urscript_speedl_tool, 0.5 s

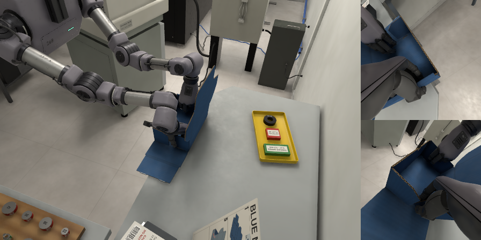R -11 873 726, 4 98 -17, 41 14 90, 12, tips 16 41 123, 21 53 125, 5 83 126, -14 81 122, -32 66 111. L 39 855 953, 15 90 40, 32 -43 85, 8, tips 15 -39 122, 22 -62 123, 5 -63 123, -12 -44 56, -28 -40 51. Base. Camera 1695, 1 71 70, 100 -1 0

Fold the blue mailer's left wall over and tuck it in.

speedl(in_tool([0.000, 0.000, 0.000, 0.00, 0.00, 0.00]), a=5) # right
rq_move(254) # right
set_thumb([0.000, 0.000, 0.000]) # right
set_index([0.000, 0.000, 0.000]) # right
set_middle([0.000, 0.000, 0.000]) # right
set_ring([0.000, 0.000, 0.000]) # right
set_little([0.000, 0.000, 0.000]) # right
speedl(in_tool([-0.001, 0.004, -0.005, 0.31, -0.01, -0.01]), a=5) # left
rq_move(255) # left
set_thumb([0.000, 0.000, 0.000]) # left
set_index([0.000, 0.000, 0.000]) # left
set_middle([0.000, 0.003, -0.002]) # left
set_ring([0.000, 0.000, 0.000]) # left
set_little([0.000, 0.000, 0.000]) # left
set_base([0.000, 0.000, 0.000])
